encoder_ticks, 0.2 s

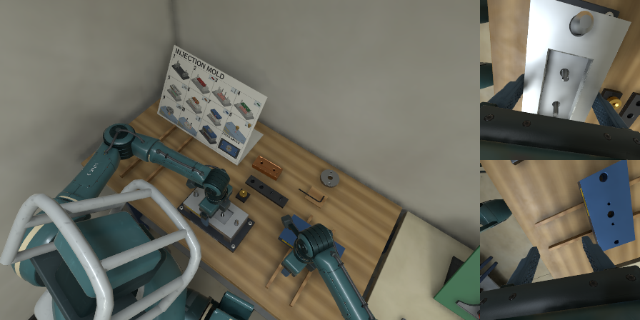R joints 120 80 -110 133 100 -94 -18, 315 -308 167, 1 0 -100, 94 -33 1, 71. L joints 85 13 -93 102 84 -87 -10, 382 -17 66, 0 0 -100, 99 -16 0, 100. Torso joints 404. Base. Camera 29 -206 1042, 50 18 -85, 45 -89 7
3417,2962,802,3562,3189,977,1840,71,3019,2199,986,3205,3009,1060,1929,100,404,0,0,2048

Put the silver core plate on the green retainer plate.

3417,2961,802,3562,3189,977,1840,71,3016,2202,983,3214,2999,1067,1935,110,405,0,0,2048
